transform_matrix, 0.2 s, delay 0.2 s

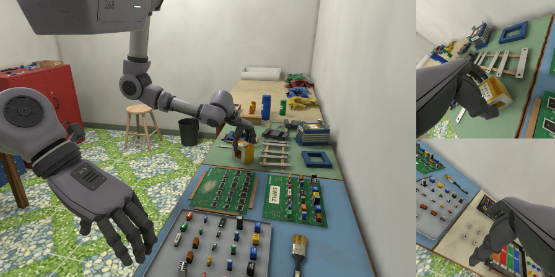R 219 -351 1000, 0 0 -100, 100 0 0, 96, tips 15 -12 123, 26 105 124, 5 106 125, -16 106 122, -40 102 103. L 326 362 849, 0 0 -100, -60 -80 -1, 71, tips 15 -4 125, 24 -89 126, 5 -90 125, -15 -90 122, -36 -87 110. Base. Camera 457 -641 1316, -25 88 -40, 97 26 -2
right matrix: 0.004 1.000 -0.002 0.219 1.000 -0.004 -0.004 -0.351 -0.004 -0.002 -1.000 1.000; gripper: 0.096; thumb: 0.015 -0.012 0.123; index: 0.026 0.105 0.124; middle: 0.005 0.106 0.125; ring: -0.016 0.106 0.122; little: -0.040 0.102 0.103
left matrix: 0.797 -0.604 0.005 0.326 -0.604 -0.797 0.004 0.362 0.001 -0.006 -1.000 0.849; gripper: 0.071; thumb: 0.015 -0.004 0.125; index: 0.024 -0.089 0.126; middle: 0.005 -0.090 0.125; ring: -0.015 -0.090 0.122; little: -0.036 -0.087 0.110
base: 0.000 0.000 0.000

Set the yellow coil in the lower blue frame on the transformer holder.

right matrix: 0.004 1.000 -0.002 0.219 1.000 -0.004 -0.004 -0.350 -0.004 -0.002 -1.000 1.000
left matrix: 0.796 -0.605 0.005 0.327 -0.605 -0.796 0.004 0.362 0.001 -0.007 -1.000 0.850; gripper: 0.063; thumb: 0.015 -0.006 0.125; index: 0.024 -0.085 0.126; middle: 0.005 -0.084 0.125; ring: -0.015 -0.085 0.122; little: -0.035 -0.084 0.109
